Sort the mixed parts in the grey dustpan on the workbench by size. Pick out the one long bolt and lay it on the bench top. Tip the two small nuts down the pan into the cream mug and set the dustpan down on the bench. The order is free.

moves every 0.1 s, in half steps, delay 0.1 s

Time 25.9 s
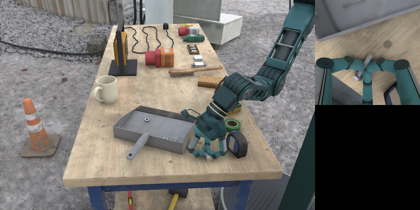C533 R540647407499600499593501537005t500483635i506504636m494504636e599610460

Rt500499500i500500501m499500500
Ri501501500
Rt500498500i502501500m499501500
Rt500498501i502501500m498501500
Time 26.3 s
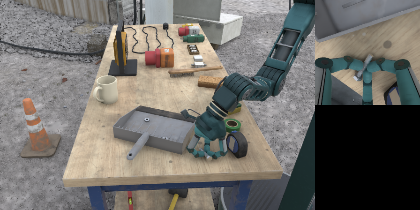C533 R540647407499600499593501537007t500482635i507504636m493504636e599610460

Rt500496500i503502500m497502500
Rt500490501i513507500m486508500
Rt500483503i517510501m479512500
R500490500t500486509i519511505m473516503
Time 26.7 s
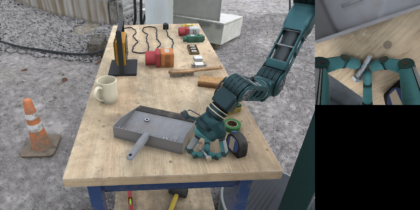C533 R540648408500600500593500537024t500474636i515508635m485509635e599610460

R500476500t500481517i517510512m474515510
R499456498t500477515i515509515m488507514
R499440498t500480509i511506511m497502511
R493424504502510506500t500494502m501499507
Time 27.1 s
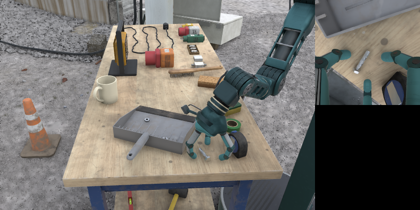C533 R540641408499600500593501537078t500449652i537521650m458524648e598609459

R487412514505524511500t500505499
R484420523505540519500t500509499
R479438527506552527500
R477468529504558534500
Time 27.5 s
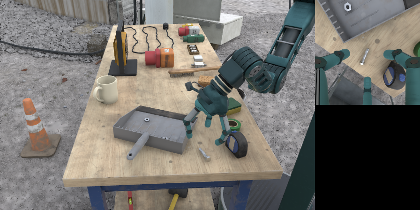C533 R537625411490599504598509517078t500452653i540523652m460523652e597604455

R477488529503558539500
R480508531501550541500
R479516529500540544500
R484520523501530539500
